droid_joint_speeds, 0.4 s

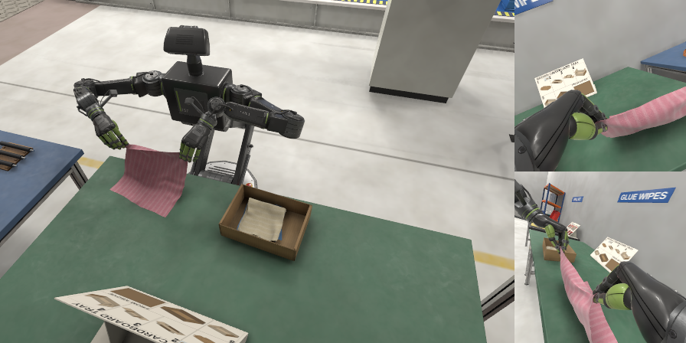R joints 85 68 -64 117 110 -42 7, 444 -128 170, 10 56 -82, 66 58 48, 0, tips 14 41 126, 20 51 126, 3 48 126, -12 46 122, -27 49 110. L joints 100 60 -73 136 60 -72 83, 442 127 165, 32 -34 -88, -94 2 -35, 0, tips 14 -41 125, 22 -50 126, 4 -48 126, -12 -47 122, -28 -48 109. Torso joints 242. Base. Camera 1189 666 1014, -65 -22 -73, -30 95 -2

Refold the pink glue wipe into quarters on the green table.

[-0.03, 0.12, -0.01, 0.20, -0.09, 0.06, 0.11, 1.00, 0.000, 0.000, 0.000, 0.000, 0.000, 0.000, 0.000, 0.000, 0.000, 0.000, 0.000, 0.000, 0.000, 0.000, 0.000, -0.02, 0.06, 0.01, 0.14, -0.01, -0.04, 0.09, 1.00, 0.000, 0.000, 0.000, 0.000, 0.000, 0.000, 0.000, 0.000, 0.000, 0.000, 0.000, 0.000, 0.000, 0.000, 0.000, 0.000, 0.000, 0.000, 0.000]
